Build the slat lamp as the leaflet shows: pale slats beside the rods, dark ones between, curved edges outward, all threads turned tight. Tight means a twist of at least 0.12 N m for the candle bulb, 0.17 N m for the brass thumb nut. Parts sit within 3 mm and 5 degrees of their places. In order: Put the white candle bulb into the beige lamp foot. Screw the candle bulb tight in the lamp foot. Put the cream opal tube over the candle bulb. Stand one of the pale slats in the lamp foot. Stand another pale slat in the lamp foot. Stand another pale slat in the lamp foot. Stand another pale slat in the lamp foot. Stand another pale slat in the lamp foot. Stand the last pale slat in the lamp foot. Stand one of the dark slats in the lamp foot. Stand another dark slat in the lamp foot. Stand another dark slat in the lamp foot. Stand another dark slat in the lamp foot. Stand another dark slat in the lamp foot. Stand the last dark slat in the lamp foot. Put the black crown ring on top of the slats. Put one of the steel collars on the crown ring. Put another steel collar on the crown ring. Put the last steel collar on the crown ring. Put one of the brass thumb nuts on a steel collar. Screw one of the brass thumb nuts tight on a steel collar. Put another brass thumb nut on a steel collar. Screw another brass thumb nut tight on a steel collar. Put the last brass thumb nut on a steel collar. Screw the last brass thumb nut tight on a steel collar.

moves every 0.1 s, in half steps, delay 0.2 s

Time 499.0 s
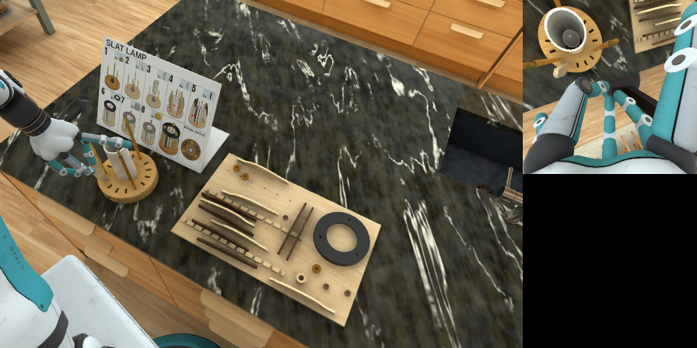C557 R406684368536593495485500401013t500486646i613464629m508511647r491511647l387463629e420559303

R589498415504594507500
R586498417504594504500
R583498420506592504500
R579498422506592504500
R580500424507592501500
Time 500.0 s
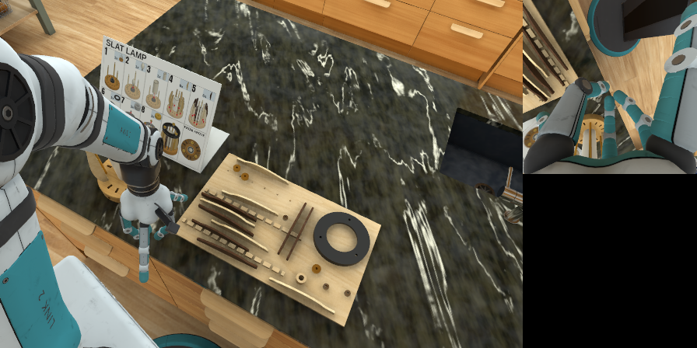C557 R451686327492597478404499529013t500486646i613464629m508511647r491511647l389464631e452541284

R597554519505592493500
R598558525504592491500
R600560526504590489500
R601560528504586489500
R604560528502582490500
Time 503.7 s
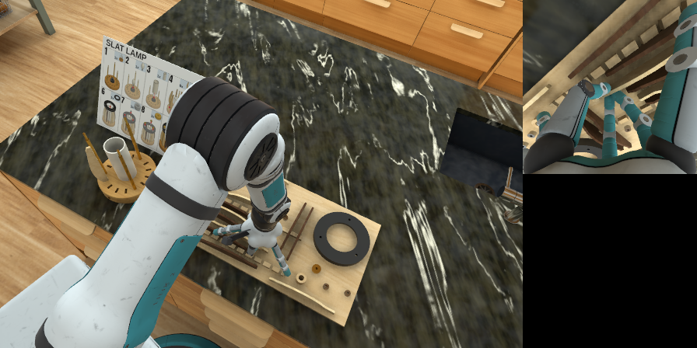C557 R510731343494600503547500588007t500488647i611464630m507509647r493509647l390464632e492575309

R497510495
R500510496
hold
R501496497503500501500
R499488498504500503500
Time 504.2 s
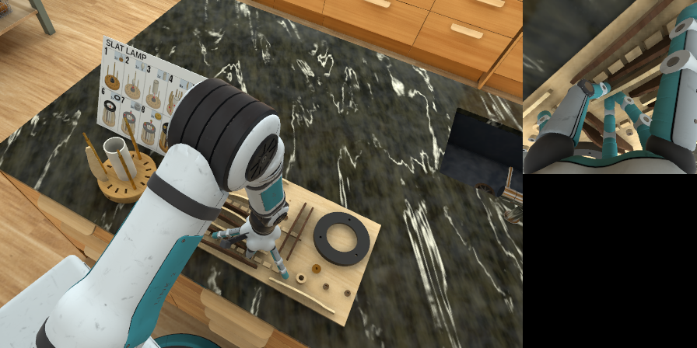C557 R509733342494600503547500588007t500488646i610464631m507509647r493509647l390464632e493576310

R501480497504500507500
R499474498506500513500
R497468499509500518500
R496460500511500521500
R491454500513500525500
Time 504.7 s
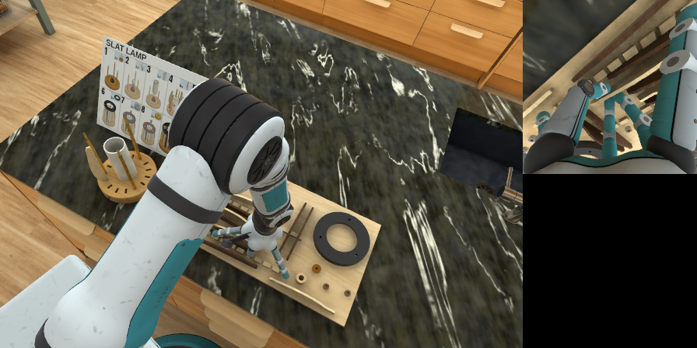C557 R509730342489599506547500588007t500488646i610464631m507509647r493509647l389464631e494573307

R487452502513500527500
R483452506514500529500
R482454509514500529500
R482458509515500526500
R481466507513500522500
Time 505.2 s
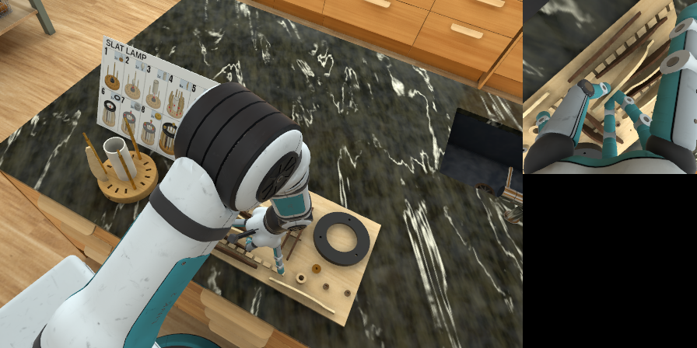C557 R506718343467593517547500588007t500488646i610464632m507509647r493509647l389464631e497568300

R483474506509500518500
R488482504506500513500
R494490501504500507500
hold
hold
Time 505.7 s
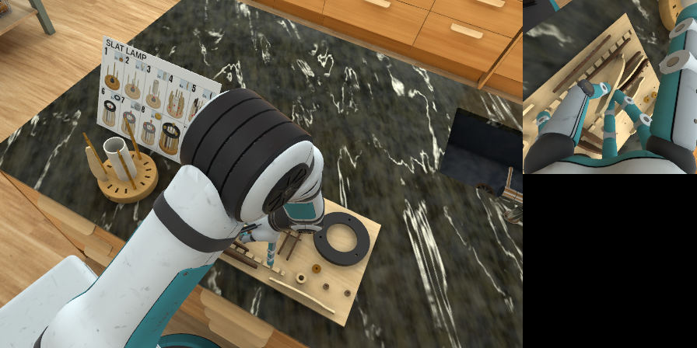C557 R501709346451583527547500588007t500488646i610464632m507509647r493509647l389464631e499567297

hold
hold
hold
R498500496
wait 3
Rt500504498m497497498r503497498l501500501
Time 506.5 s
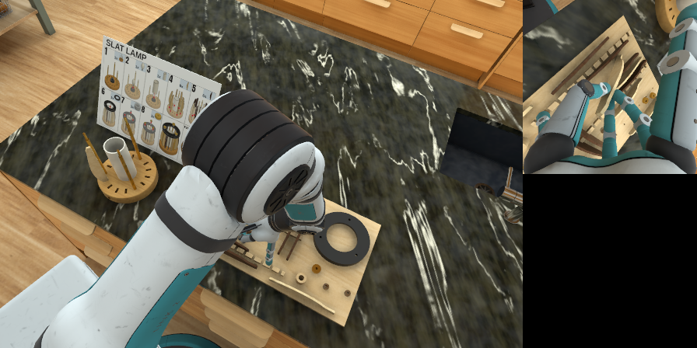C557 R500710346450582527547500588007t500489646i610464632m507508647r493509647l389464631e499567297

Rt500506497i497501503m496496497r504496497l504501503
Ri495502504l506502505
Ri494502505l506502505
Ri495502504l506502505
Ri494502504l506502504
R499494498t500504498l503501502
R499462498498500496500i495501503
R499430498496498491500i495502503l503501502
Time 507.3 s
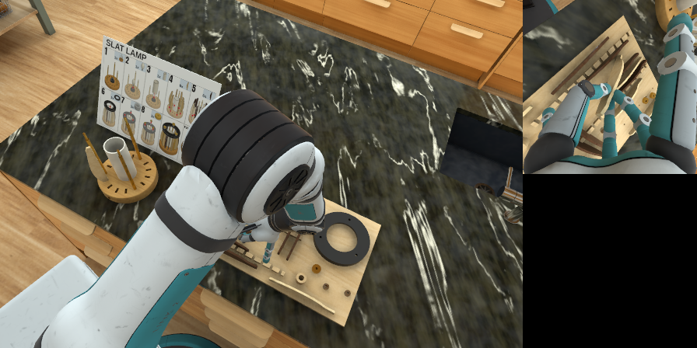C557 R500710346450582527547500588005t500490646i602467638m507508646r493508646l399467639e499567297

R493414499491488478500i495502503
R483418502486480467500
R466434508483474462500i496501502l502501501
R454454510484470459500
R445470512487468457500
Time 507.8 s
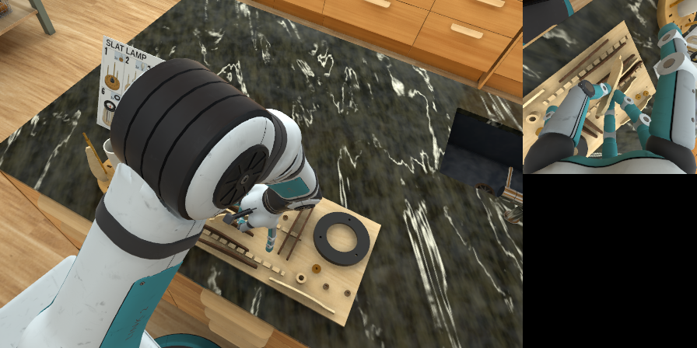C557 R498692347465592516538499592005t500489646i595469642m507508646r493508646l402468641e481550290

R441482512491466455500l502501501
R436492510494462456500
R436496510496460457500l503501501
R431498510501454457500
R427500510504448460500
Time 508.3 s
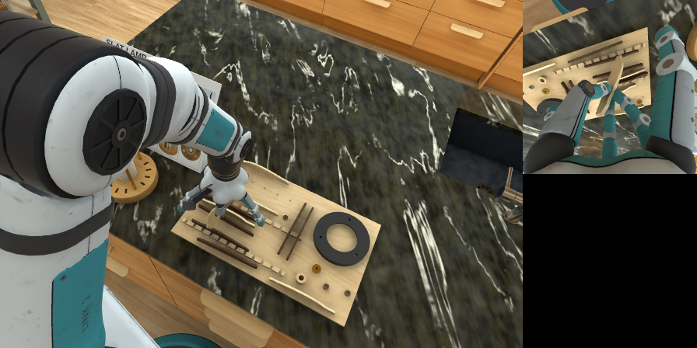C557 R483687350502600500506499600005t500489646i593470643m507508646r493508646l405469642e461544289

R412500513508436471500
R399500517507422483500
R390500517505414493500
R390500517502412499500
R389500520501412502500
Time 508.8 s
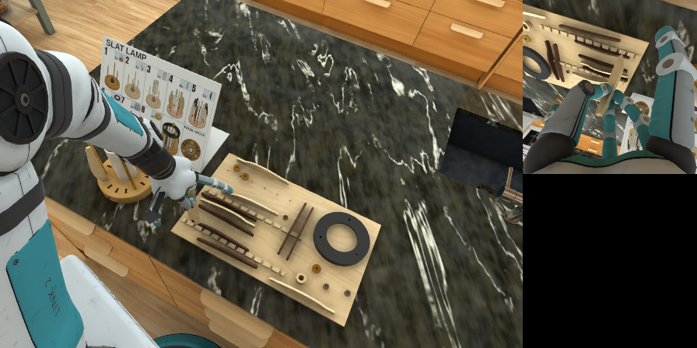C557 R460687355525595516448499586005t500489646i593470643m507508646r493508646l407470643e446543288

R387500521499414503500
R390500522498420501500
R393502523501426502500
R401504530501436502500
R417504539501448502500
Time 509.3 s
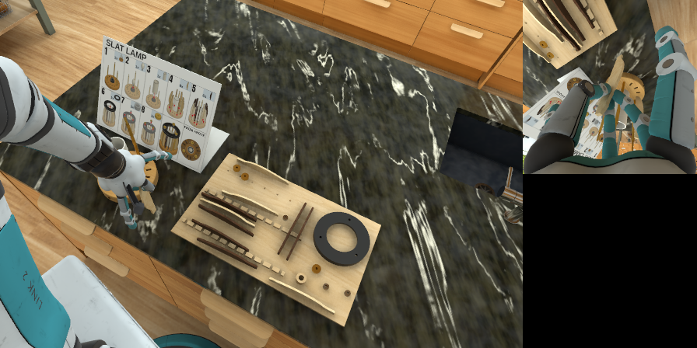C557 R429687362507596529403500524005t500489646i593470643m507508646r493508646l407470643e438544288

R441506548499464503500
R469508554499480503500
R487508549501490502500
R493506539
R498502523
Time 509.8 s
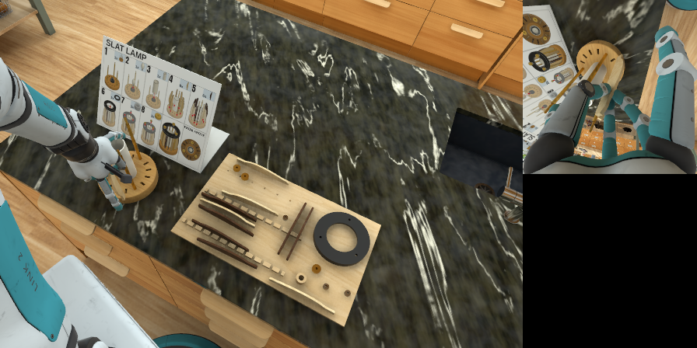C557 R412689373496596529401499489005t500489646i593470643m507508646r493508646l407470643e434548295

hold
R502496499
hold
hold
hold
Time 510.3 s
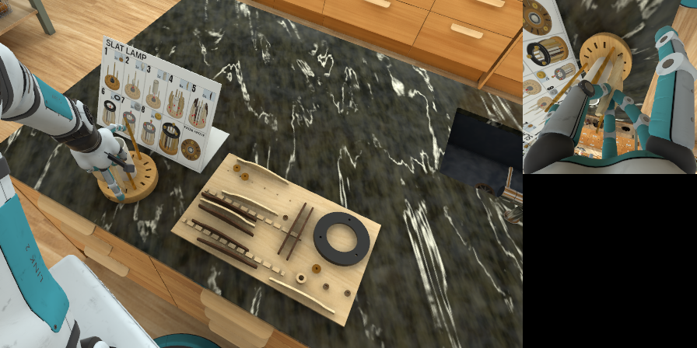C557 R412690379495595529401499488005t500489646i593470643m507508646r493508646l407470643e434551299

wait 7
R504496498
R505496497
R504496496
hold
R501500497
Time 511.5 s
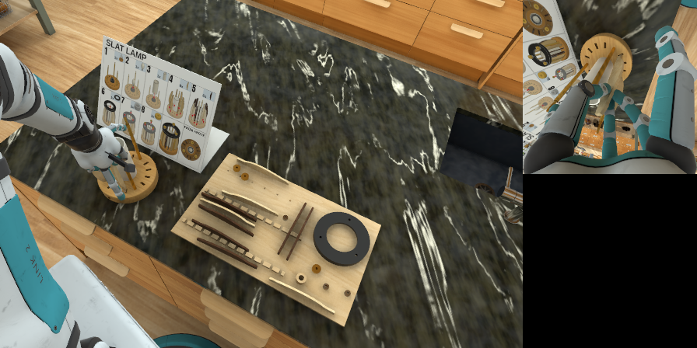C557 R412690379495595529401499488005t500489646i593470643m507508646r493508646l407470643e434551299

R501502497
R501504497
R501506497
R501506497t500503498m496495497r504496497
R501506497
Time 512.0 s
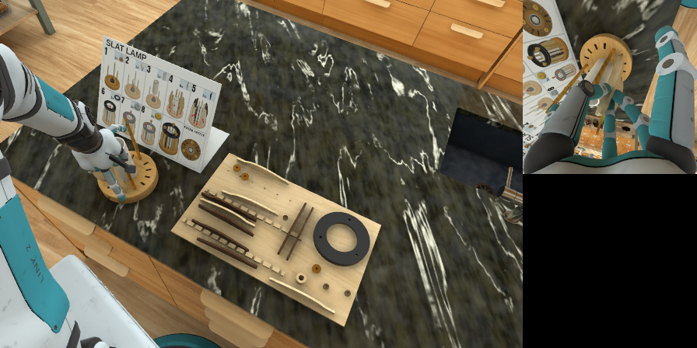C557 R412691379495595530401499488005t500489646i593470643m507508646r493508646l407470643e434551299

R501504497
hold
hold
hold
hold
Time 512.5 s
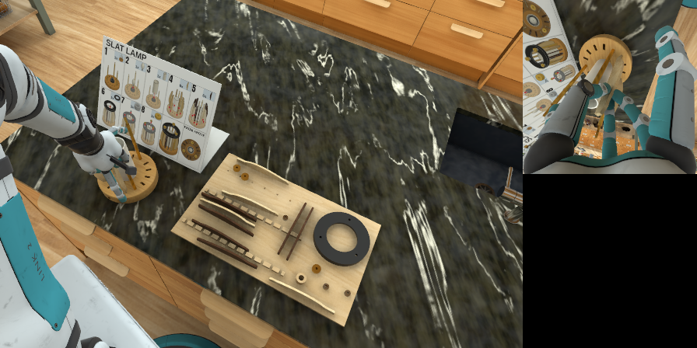C557 R412692379495595530401499488005t500489646i593470643m506507646r493508646l407470643e433552300

hold
hold
R499510498499500498500
R498520501496500497500
R496522502
R498516501499500498500
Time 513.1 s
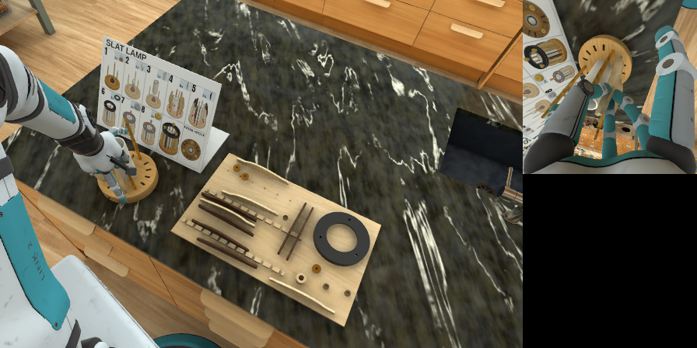C557 R412695379496596528401500488005t500489646i593470643m506507646r493508646l407470643e433554302

R499508498
Rt500503499m497497498r502498499
Rt500501499m499499499r501499499
Rt500499500m500501500r500501500
Rr500501500
Rt500499500m501501500r499501500
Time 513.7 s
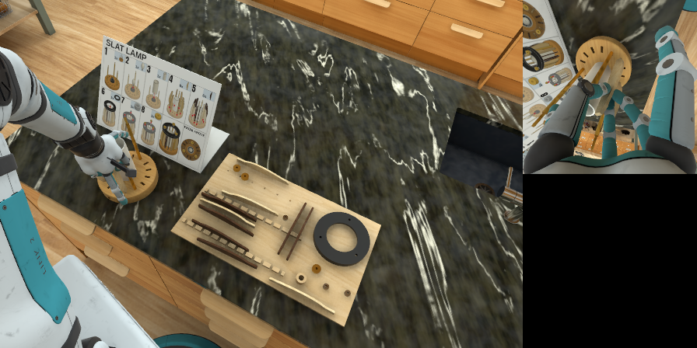C557 R412697379497596528401501488006t500488646i593470643m507508646r493508646l407470643e432555304

hold
hold
R503462487t500499500r500501500
R510424479i508497495m501502500r500502500l492497495
R538404483498508501500i514496491l487496492
